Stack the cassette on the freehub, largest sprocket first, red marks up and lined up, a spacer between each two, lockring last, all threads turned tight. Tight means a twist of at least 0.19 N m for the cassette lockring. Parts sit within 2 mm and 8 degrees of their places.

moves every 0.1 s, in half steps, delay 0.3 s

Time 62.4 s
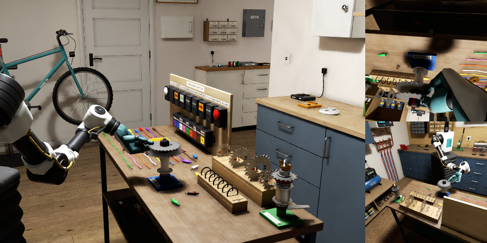C515 R471605577598495482509597524000t515543624i517553625m507545563r490543556l478542551e399603513

Rt500501500i500499500
Rt499498500i498502500
Rt499498500i496503500
hold
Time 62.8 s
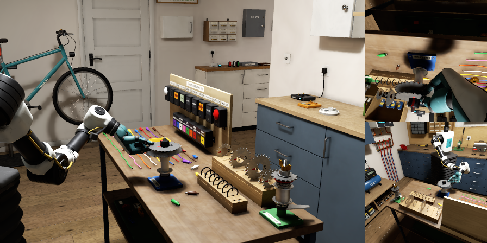C515 R471606578598495482509597524000t515542624i519553625m507545563r490543556l478542551e399603513

Ri499501500
R494500499i499501500
R486502501t501500499
R476504502
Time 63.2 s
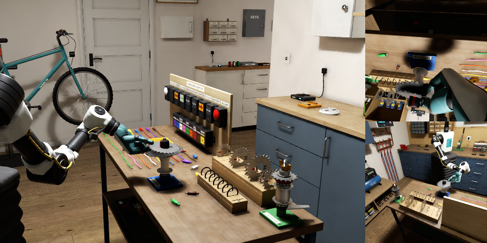C515 R470606577598495482509596525000t514539624i517554625m507545563r490543556l478542551e399603513

R471504503i499501500
R468506495503502500500t500488500i498514499m500500502r500499502l500499501
R467512481507504502500t500475501i498528499m500499507r500500504l501498505
R476524455513510507500t500477501i498535498m500500505r500499503l500499504
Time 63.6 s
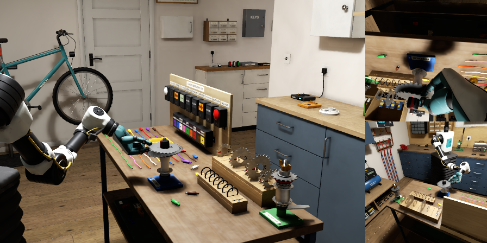C515 R468607578598495482509597524000t515539624i517555625m507545563r490543556l478542551e398603513

R498540424523516510500i500529497m500500503r500498506l500499503
R520544407530520512500i500505500m500500505l500500502
R531544401533522512500t500498500i500493502r500499505
R533538407534522511500i500490503m500499504r500500502l501500502
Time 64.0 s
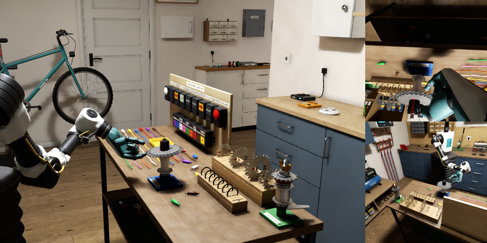C515 R463610574598498479508596528028t515519624i514579624m507544568r490542560l478540555e394606510

R532536415536522510500r500500502
R532530425536522510500l500500502
R534524434535522508500l500500502
R538520441533522506500
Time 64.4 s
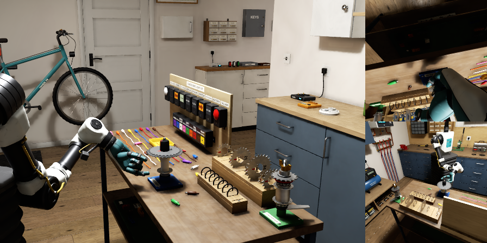C515 R468620555594512467506588548035t515514624i514583625m507544573r490540565l478540557e398615494

R541518449535522505500
R546514458535524505500
R549510465533524506500
R554506472533526506500
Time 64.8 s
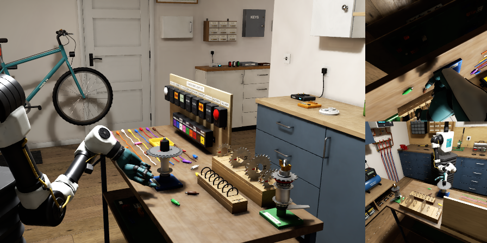C515 R475626542587526458509574566033t515514624i515581625m507543574r490540566l478539559e406620480

R556502478532526505500
R559496481532528505500
R560492482531528503500
R563488483531528503500
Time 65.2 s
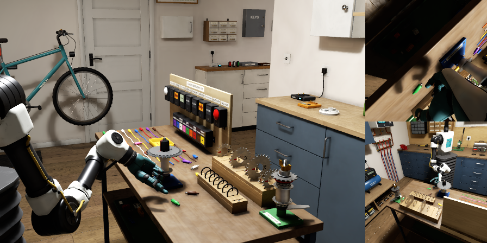C515 R484630534578541452519557580033t515514624i515581625m507543574r490540566l478539559e420619469

R564482484531528503500
R563478485532528505500
R561476487531528506500
R560472488532528508500
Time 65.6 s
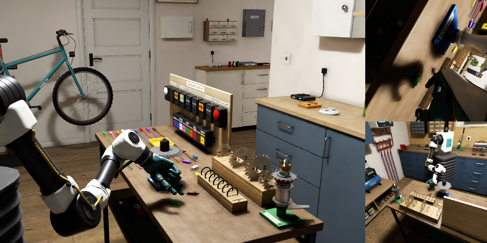C515 R497630530567554449533540585033t515514624i515581625m507543574r490540566l478539559e434613463

R556470490532526508500
R552468494533526509500
R547470498532526510500
R543470499531524513500
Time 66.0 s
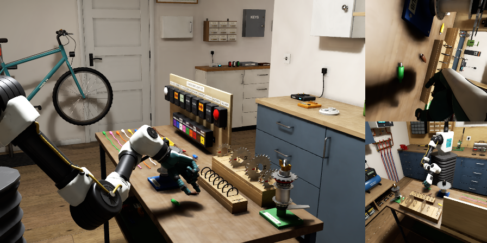C515 R509626528554567450548524584033t515514624i515581625m507543574r490540566l478539559e448603458

R540472501533524515500
R535474502531524516500
R532478505529524517500
R531482506529522517500
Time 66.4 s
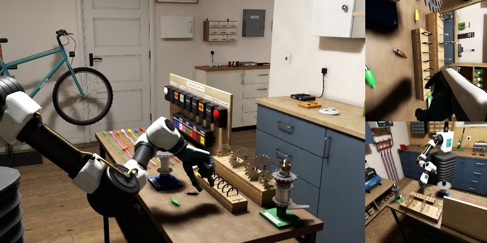C515 R518622527540581457562510578033t515514624i515581625m507543574r490540566l478539559e460591453

R531484506529522517500
R531486506531524519500
R532486505529524517500
R534488504529524517500
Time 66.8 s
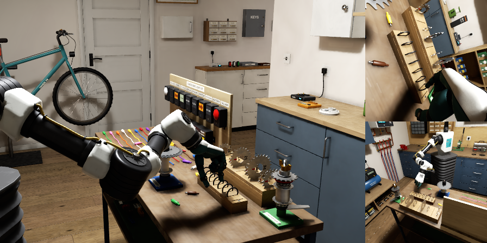C515 R525618529524592470573503569033t515514624i515581625m507543574r490540566l478539559e467580451

R537490501529524517500
R540494499530526515500
R542502497530526515500
R534516498523520510500
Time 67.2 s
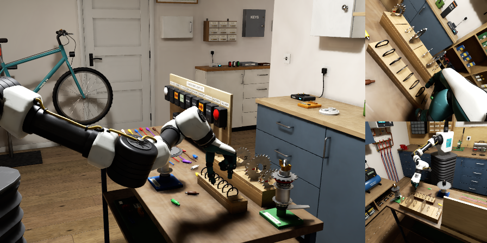C515 R531617530508599487583500556033t515514624i515581625m507543574r490540566l478539559e470572449

R519532498515512506500
R504536499
hold
hold
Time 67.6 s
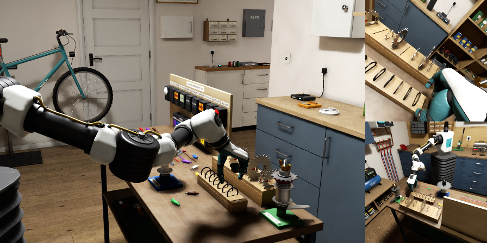C515 R538617531498600504590500543033t515514624i515581625m507543574r490540566l478539559e471570450

hold
hold
R496510498
R496524498
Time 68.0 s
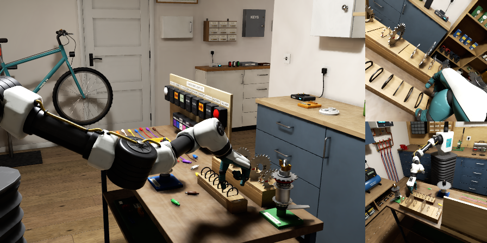C515 R540623531497600509592499540033t515514624i515581625m507543574r490540566l478539559e469574451

R496532498
R497528500
R497516500
hold
hold
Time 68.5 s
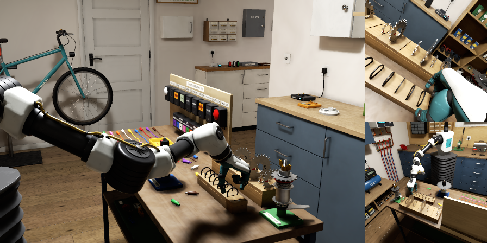C515 R540627531497600508592499540033t515514624i515581625m507543574r490540566l478539559e468577452

Rt500504500i500494500
Ri500490500
Rt500504500i500495500
Rt500504500i500495500
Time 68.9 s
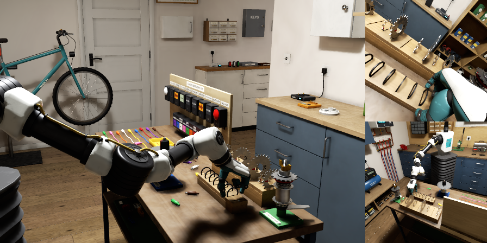C515 R540629531497600509592499540033t515514624i515580625m507543574r490540566l478539559e467580453

Rt500504500i500499500
Rt500501500
Rt500502499i501496499m500500499r500500499
Rm500500498r500500498l501500499
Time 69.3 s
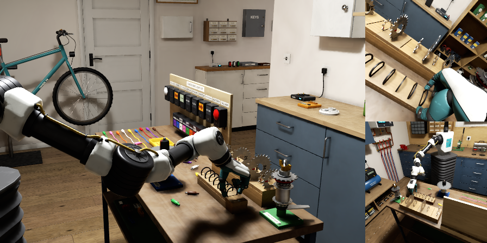C515 R540629531497600509592499540025t515518625i515573626m507543574r490540566l478539559e467580453

Rt500503500i500495500r500500497l501500498
Ri500496500m500500498
hold
Rr500501499l500500499
hold
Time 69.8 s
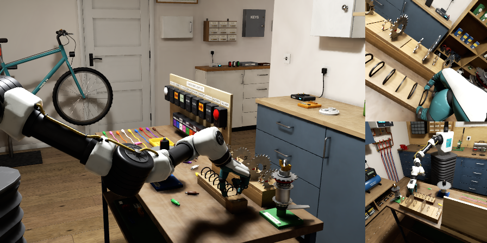C515 R540629531497600508592499540024t515518624i515572625m507543572r490540564l479539558e467579453

hold
R497484500
R497472500
R496456498
R494448499
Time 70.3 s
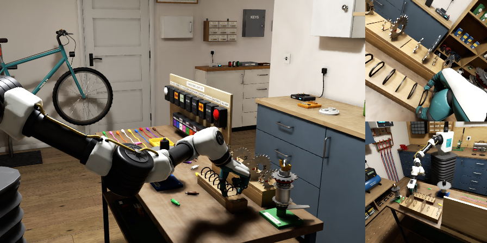C515 R540629531497600509592499540024t515518625i515572626m507543571r490541563l479540557e467579453

R485442507491496495500
R471442515481494489500
R463452525475490482500
R459466528471490477500
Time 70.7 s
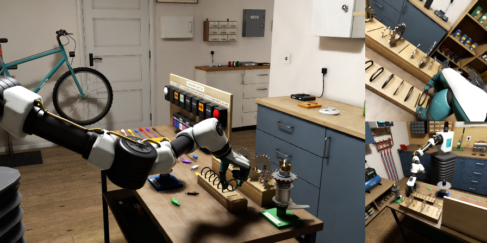C515 R540621531498600508592499540024t515518625i515572626m507543571r490541563l479540557e469574451

R458472534469492474500
R455472536469494474500
R450470543467494475500
R444472548467494475500
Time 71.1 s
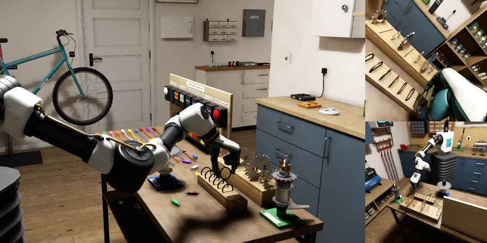C515 R534614535508599493589495545024t515518625i515572626m507543571r490541563l479540557e468579457

R439472552466494476500
R434472556466492476500
R434472556466492476500
R435474553466492476500
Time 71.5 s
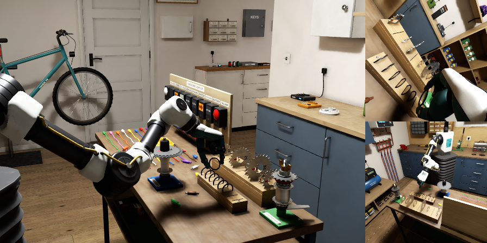C515 R525608543528592471586490551024t515518625i515572626m507543571r490541563l479540557e456593476

R438472550466492476500
R440472546468492477500
R443472544468494477500
R443472541467496475500
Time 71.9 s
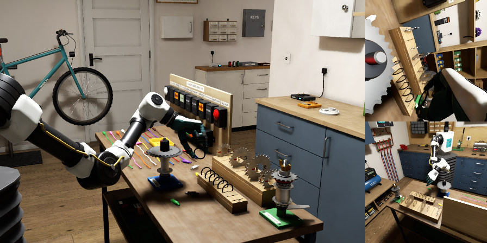C515 R512603554543577453581490558024t515518625i515572626m507543571r490541563l479540557e440598496

R443472538466498476500
R444474535466498476500
R444474535467498478500
R444478535467498478500
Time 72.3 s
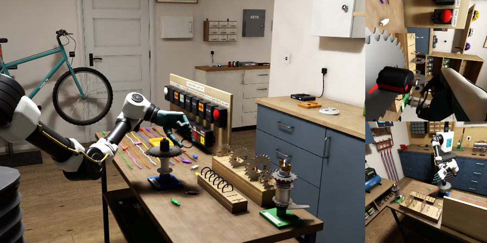C515 R503598561554560441578491562024t515518625i515572626m507543571r490541563l479540557e427598508

R443480538465496479500
R443490538465496479500
R451506535472494484500
R463524525478496489500
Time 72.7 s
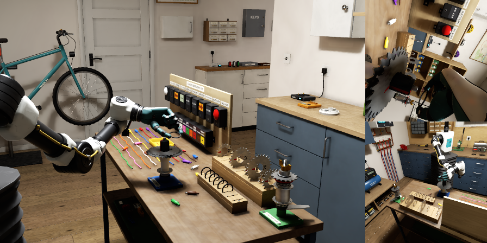C515 R491592569563532429576495565024t515518625i515572626m507543571r490541563l479540557e417596516

R479536512488498494500
R491538502
R499526498t501503499
hold
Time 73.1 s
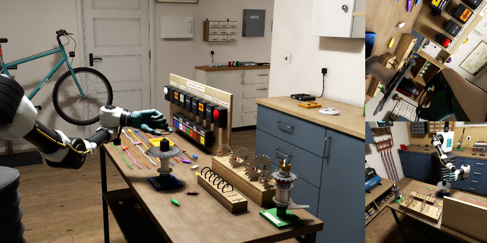C515 R483594576567512427573500568024t515518625i515572626m507543571r490541563l479540557e411594520

hold
hold
R497498497498500501500
R499500498497500503500
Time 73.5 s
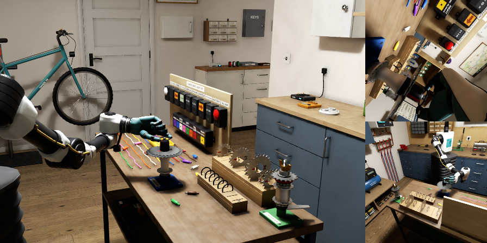C515 R483599576568511427573500568024t515518624i515572626m507543571r490541563l479540557e410594520

R499504498
R499506498
R497510497
R497510497
R497506497
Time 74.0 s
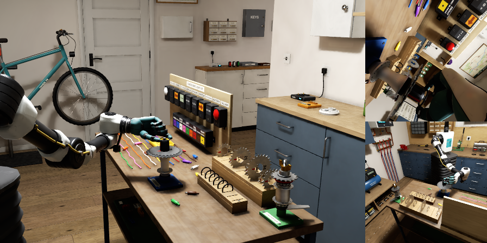C515 R483599576567511427573502568024t516518624i515572626m507543571r490541563l479540557e410593520

R499502498
hold
R497496500
hold
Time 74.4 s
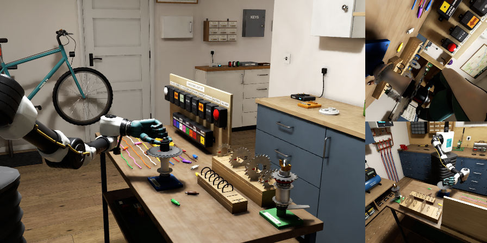C515 R483602576567511427573502568024t516518624i515572626m507543571r490541563l479540557e410594520

R496496498
R495506497
R497516497
R499522498
R499520498
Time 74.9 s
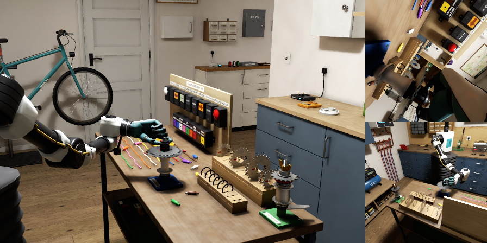C515 R483602576567511427573502568024t516518624i515572626m507543571r490541563l479540557e411593520

hold
R497502497
hold
hold
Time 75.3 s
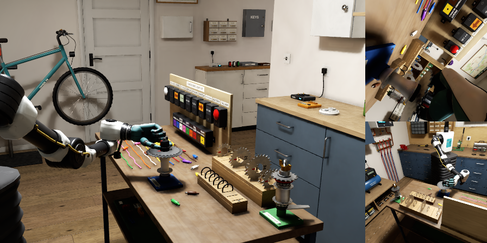C515 R483606576567511427573502568024t516518624i515572626m507543571r490541563l479540557e410593520

hold
Rt500501500i500498500
Rt500501500i500501500
Rt500498500i500502500
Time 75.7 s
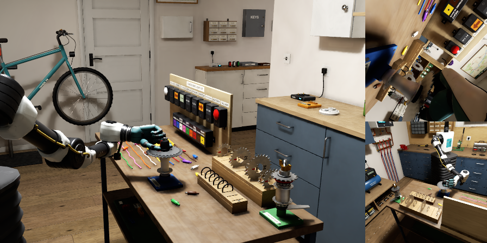C515 R483607576567511427573502568024t516518624i515572626m507543571r490541563l479540557e410594520

Rt500496500i500504500
Rt500494500i500507500m500500501r500500501l500500501
Rt500497500m500500502r500500502l500500502
Rt499500500i500503499m500500503
Rr500500502
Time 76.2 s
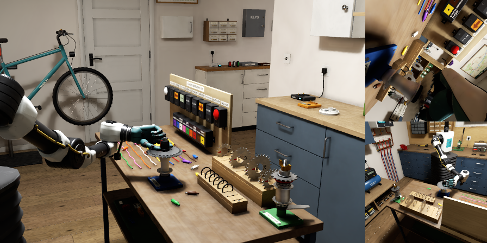C515 R483607576567511427573502568027t515517624i515575626m507543571r490541563l479540557e410594520

R494488502t500500501l500500501
R488472510t500499500r500499501
R480450524498498501500t500512500i500488500
R480434536501494504500
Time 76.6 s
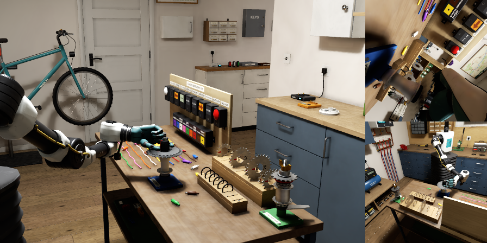C515 R483607576567511427573502568032t515514624i515580625m507543574r490541565l478540559e410594520

R498428535503486510500t500512500i500488500
R528436521505478519500t500502500i500498500
R552452501505470522500t500501500i500498500m500500498r500501498l501500499
R564466487505468522500m499500500r500501500l501500500
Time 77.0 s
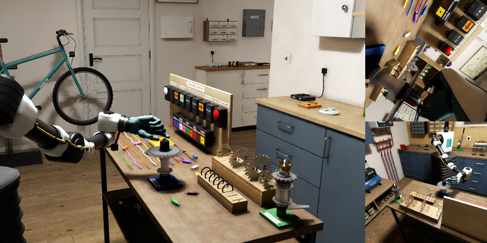C515 R480598582569513429571504570017t515524624i515569625m507543574r490540566l478539559e409590523

R567480474505468522500t500502499i500497499m499500499r500500499l500500499
R566488470505466522500t500502500i500499500m500500501r500500501l500500501
R565498466505466519500t500503500i500498500m500501499r500500499l500500499
R567504462505466519500
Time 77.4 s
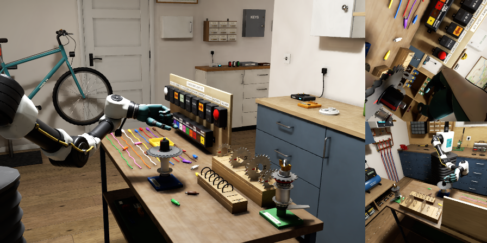C515 R491590582579526444555511583014t515526624i515567625m506543573r490541565l479539559e413592520

R570510459506466521500t501500500i500501500m500500501r500500501l500500501
R577512458508466519500t500499500i500500501m500500502
R580512456508466519500
R583510456508466519500i500499500
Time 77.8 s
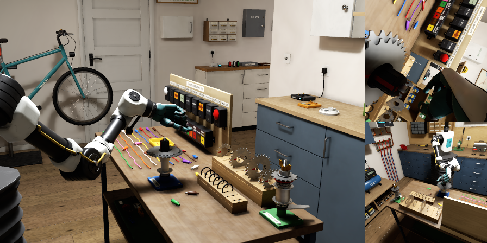C515 R505591577585539464533514593010t515529624i515565625m506544572r490540564l479540558e425598509

R583508456508466522500
R579508454506466521500
R570508453505466519500
R562508450505466519500
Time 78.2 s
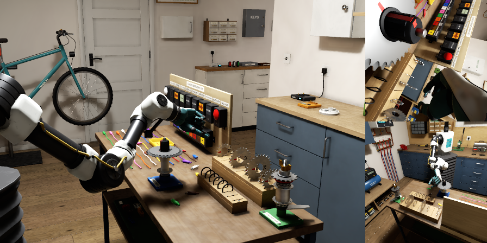C515 R522595569585551487508512599011t515528624i515565626m506544574r490540566l478539560e443598492

R554508449505466522500
R547506447506466521500
R546508445508470519500
R550512441508474517500
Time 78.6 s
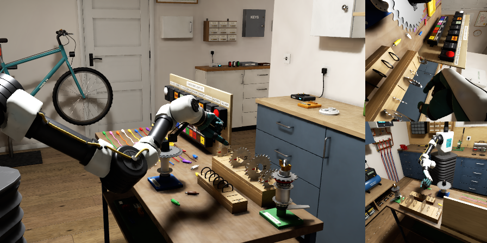C515 R536597561578562507484509598011t515528624i515565625m506544574r490540566l478539560e461587472

R553516445511478514500
R546520468
R533524494
R512520508500498503500
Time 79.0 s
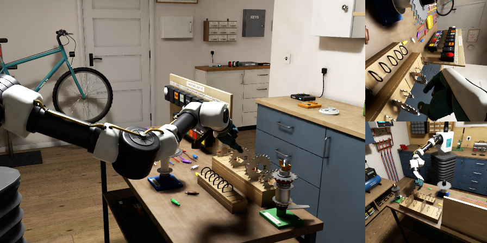C515 R546600551568569525464502593011t515528624i515565625m506544574r490540566l478539560e471570457

hold
R494498499500500500500
hold
hold
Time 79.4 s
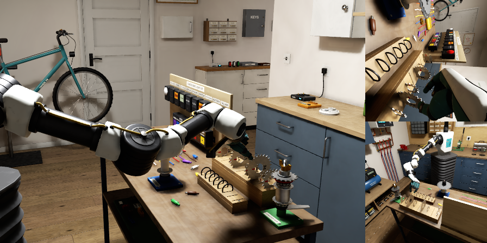C515 R553605549564571530460498592011t515528624i515565625m506544574r490540566l478539560e471570462

hold
hold
hold
R494496499
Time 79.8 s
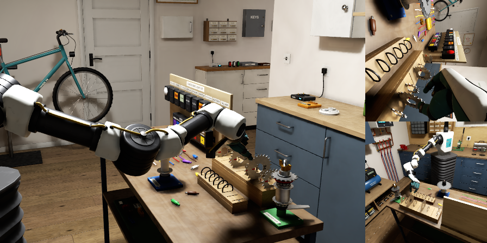C515 R552605549564571530460497592011t515528624i515565625m506544574r490540566l478539560e471570462

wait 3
R508508504
R518520509
R521528516
R518524513
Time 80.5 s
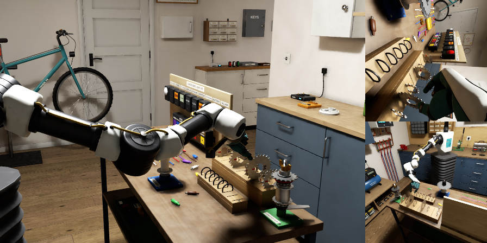C515 R552605549564571530460498592011t515528624i515565625m506544574r490540566l478539560e471570462

R509514508
hold
hold
hold
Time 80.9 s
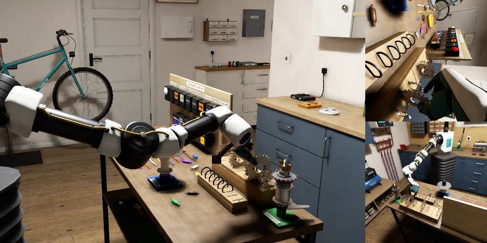C515 R558611552564571530460497592011t515528624i515565625m506544574r490540566l478539560e469572474

Rt500505500i500495500
hold
Rt500505500i500495500
R493494498t500504500i501495500
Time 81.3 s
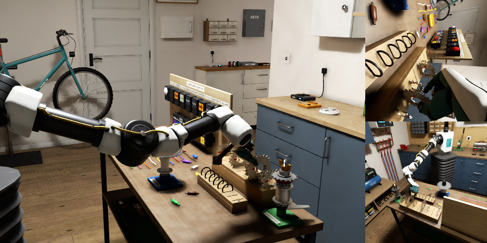C515 R558611552564571530460497592011t515528624i515565625m506544574r490540566l478539560e469571477

Rt500504500i501495500
Rt500504500i501494500
Rt500504500i501495500
Rt499504500i500495500
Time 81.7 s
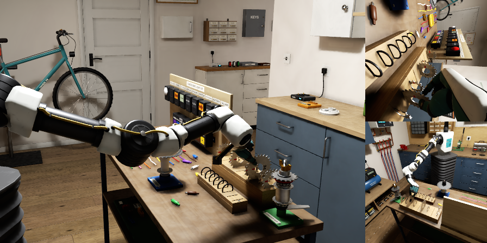C515 R558611552564571530460497592003t515534624i516559626m506544574r490540566l478539560e469571477

Rt500504500
Rt500501499
Rt501511496i502489496m500500499r500500498l501500499
Rt503521491i504480491m500500497r500500497l501500497
